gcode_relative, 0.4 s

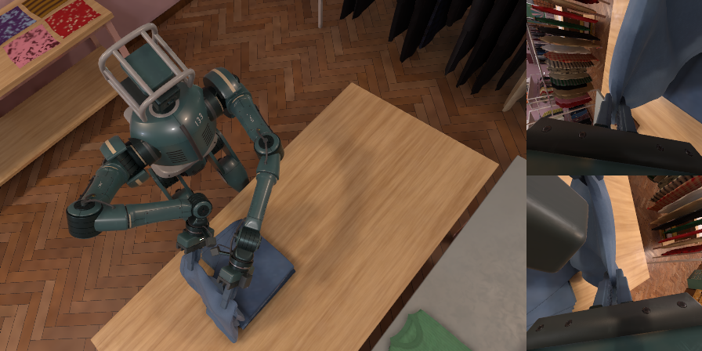R 447 -238 1026, 34 -60 -73, 7 -75 65, 8. L 608 -223 1027, 31 -76 -57, -4 59 -81, 10. Base. Camera 916 -154 2135, -44 22 -87, 63 77 -12

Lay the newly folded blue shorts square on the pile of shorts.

T1 G91 G1 X-2.6 Y30.8 Z-21.1 A-0.6 B1.3 C-1.4 S5.2
T2 G91 G1 X-2.6 Y30.2 Z-19.9 A1.2 B1.4 C-1.2 S5.9
